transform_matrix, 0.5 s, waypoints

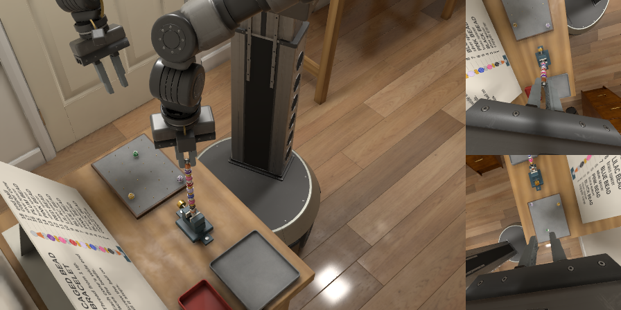R 424 -160 244, 19 36 -91, 88 -47 0, 25. L 556 87 252, 0 0 -100, -59 81 0, 10. Base. Camera 1090 430 1045, -57 -26 -78, -41 91 0
right matrix: 0.429 0.883 0.190 0.424 0.807 -0.469 0.359 -0.160 0.406 -0.001 -0.914 0.244; gripper: 0.025
left matrix: -0.806 -0.593 -0.003 0.556 -0.593 0.806 -0.001 0.087 0.003 0.001 -1.000 0.252; gripper: 0.010
base: 0.000 0.000 0.000

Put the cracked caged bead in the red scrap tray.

right matrix: 0.429 0.883 0.190 0.424 0.806 -0.470 0.359 -0.160 0.406 -0.001 -0.914 0.244
left matrix: -0.806 -0.592 0.002 0.556 -0.592 0.806 -0.008 0.085 0.004 -0.008 -1.000 0.252; gripper: 0.024
